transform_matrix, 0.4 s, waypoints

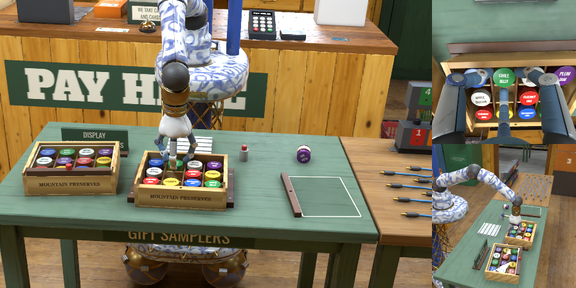R 623 -5 63, -6 1 -100, 52 85 -3, 43, tips 0 -30 146, 26 15 146, -25 15 146. Base. Camera 1962 109 760, -90 0 -43, -2 100 4
matrix: -0.849 0.524 -0.057 0.623 0.525 0.851 0.005 -0.005 0.052 -0.025 -0.998 0.063; gripper: 0.043; thumb: 0.000 -0.030 0.146; index: 0.026 0.015 0.146; middle: -0.025 0.015 0.146
base: 0.000 0.000 0.000

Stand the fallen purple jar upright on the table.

matrix: -0.842 0.536 -0.068 0.618 0.536 0.844 0.010 0.001 0.062 -0.028 -0.998 0.109; gripper: 0.061; thumb: 0.000 -0.039 0.146; index: 0.034 0.020 0.146; middle: -0.034 0.020 0.146
